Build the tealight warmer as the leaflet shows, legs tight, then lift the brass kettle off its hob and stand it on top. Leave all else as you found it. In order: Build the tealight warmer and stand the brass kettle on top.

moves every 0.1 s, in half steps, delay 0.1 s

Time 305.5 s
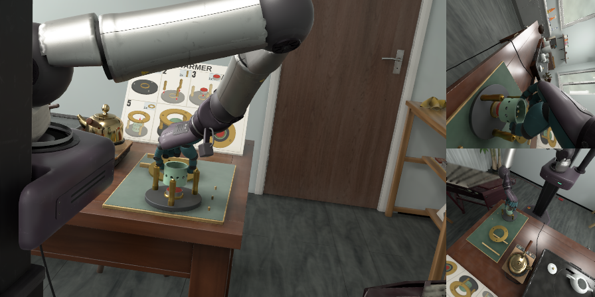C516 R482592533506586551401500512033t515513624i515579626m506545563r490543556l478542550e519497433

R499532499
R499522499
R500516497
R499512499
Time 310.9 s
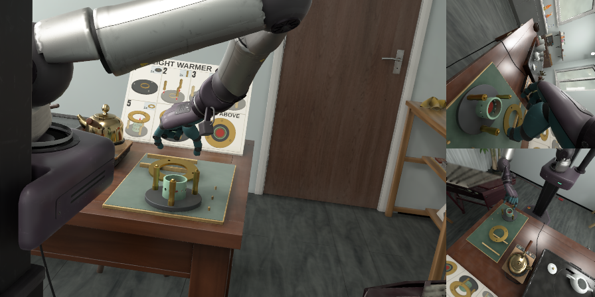C516 R483579534507585552402498518046t515504623i515587622m506544574r490541566l478539560e516490430

R502506527505544515500i501490489
R502510530506546517500t500507490i501497495
R502512530506548517500i500497499
R502512530506548517500t499500500
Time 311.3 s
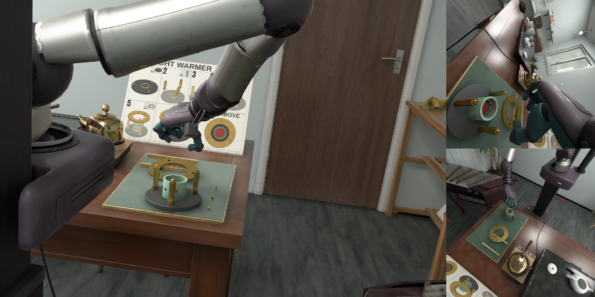C516 R483580538512585552409489540028t516517607i516576608m506544574r490541566l478539560e517491429

R503512531506548517500t500502500i501495499m500500499r500500499l501500499
R503514531506548517500t500501500i500499500m500500501r500499500l501500500
R503514531506548517500t501502499i500501500m500500501
R503514531506548517500
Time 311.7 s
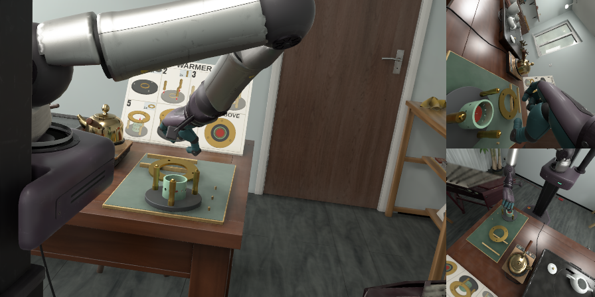C516 R484582544517585550424479562025t516519607i517573607m506544574r490540566l479539559e518495430

R502512530506548517500
R503512531506548517500m500500499
R503512531506548517500e508546524
R503514531506548517500e509552522
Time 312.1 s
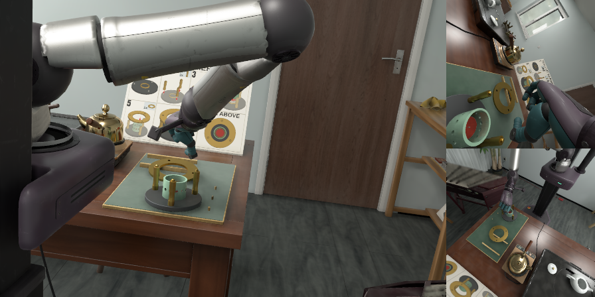C516 R485584549522585547445471578025t517519606i516575607m506544574r490540566l479539560e519500434

R503514531506548517500
R503512531506548517500
R503512531506548517500
R502512532506548517500
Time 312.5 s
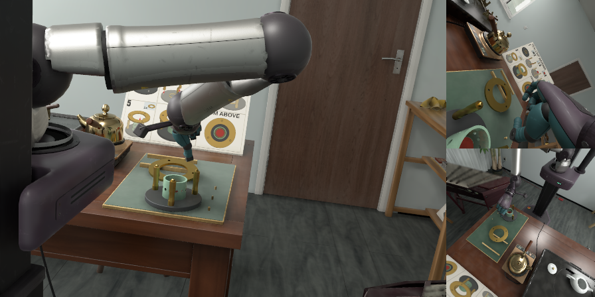C516 R486587554525586544470464588025t517519606i516575607m506544574r490540566l479539560e521508438

R503512531505548515500e497556544
R502512532505548515500
R503514531505548515500
R503514531506548517500
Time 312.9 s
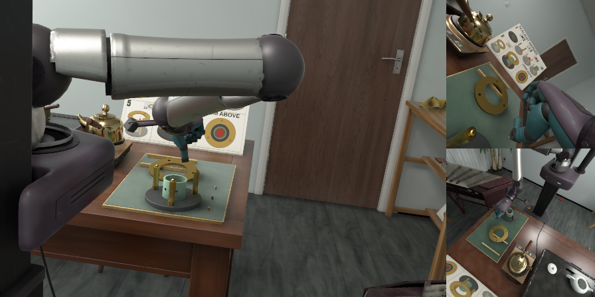C516 R487589559528588539498460592025t517519606i516575607m506544574r490540566l479539560e520516444

R503512531506548517500e483554556
R505512532506548517500e480554556
R505512532506548517500e477554556
R505512532506548517500e474550556
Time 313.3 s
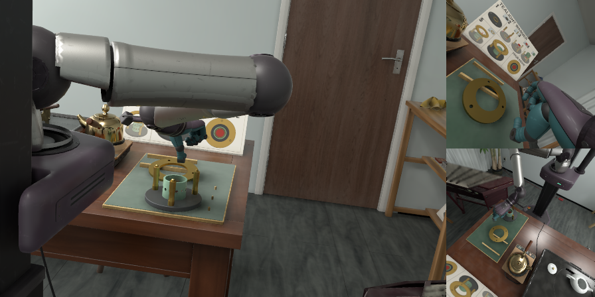C516 R488591564529589534526458587025t517519606i516575607m506544574r490540566l479539560e518525453

R505514532505548515500e469546561
R505514532505548515500e466542561
R505512532503548517500e463540562
R503512531505548518500
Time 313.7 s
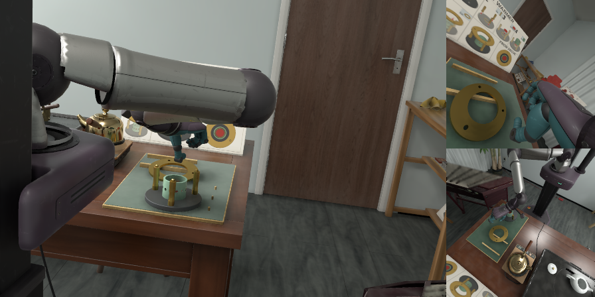C516 R489593569529591530548460578025t517519606i516575607m506544574r490540566l479539560e514532462

R503512531506548517500
R505512532506548517500
R505512532505548515500
R506512531505546515500e452530556
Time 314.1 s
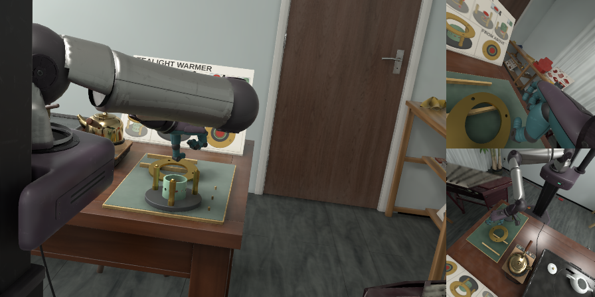C516 R490596575526593524573464559025t517519606i516575607m506544574r490540566l479539560e507538471

R505512530505544515500e453530549
R505512527505540515500
R503510523504536513500
R503508520504532510500
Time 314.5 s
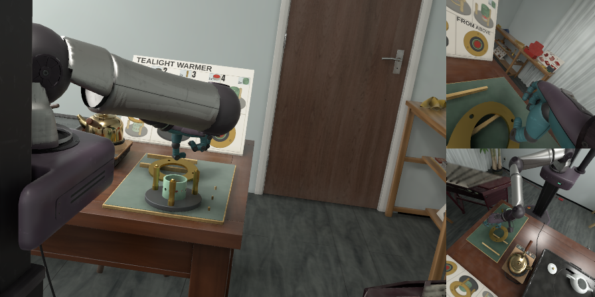C516 R491598580523595520587470539025t517519606i516575607m506544574r490540566l479539560e500542479

R503506517503528508500
R503504514503522508500
R503502511502518507500
R502502507501512504500
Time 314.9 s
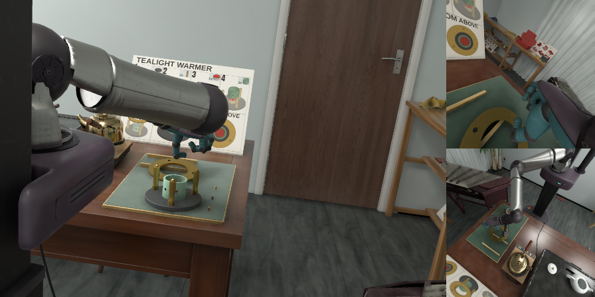C516 R491599582521596519594474525025t517519606i516575607m506544574r490540566l479539560e495544484

R501500504501508501500
hold
hold
hold
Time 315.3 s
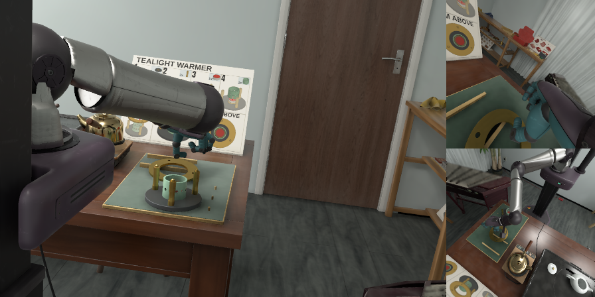C516 R492600583521596518595475520025t517519606i516575607m506544574r490540566l479539560e493544486

R500510497
R501524496
R501538496
R501544496
R500542497500500503500e490526499
